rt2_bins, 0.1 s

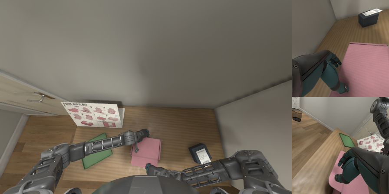R -11 -48 133, -1 1 -100, 15 99 1, 27, tips 15 25 124, 21 68 125, 4 67 125, -13 68 121. L 189 23 79, -27 6 -96, -56 80 21, 68, tips 15 -5 124, 21 -88 125, 4 -88 125, -13 -89 122. Base. Head 0 69. Camera 216 0 950, 36 0 -93, 0 -100 0

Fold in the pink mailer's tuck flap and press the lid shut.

0 124 139 125 130 135 128 182 128 128 128 128 128 128 128 128 128 128 128 128 128 128 128 128 128 128 114 128 128 128 128 128 128 128 128 128 128 128 128 128 128 128 128 128
